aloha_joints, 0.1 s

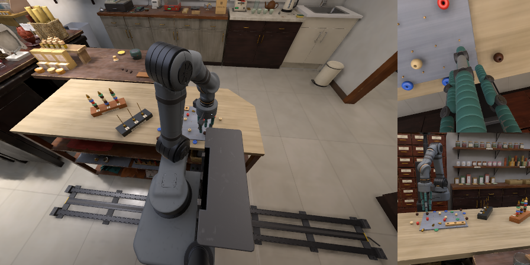R joints 86 32 4 132 -13 50 -71, -45 -371 57, -1 -1 -100, -87 -50 1, 42. Torso joints 677. Camera -53 96 661, 6 -59 -81, -100 -10 0
[1.499, 0.564, 0.072, 2.312, -0.233, 0.873, -1.244, 0.33, 0.677]

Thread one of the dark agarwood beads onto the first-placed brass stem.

[1.495, 0.566, 0.079, 2.320, -0.229, 0.856, -1.237, 0.25, 0.677]
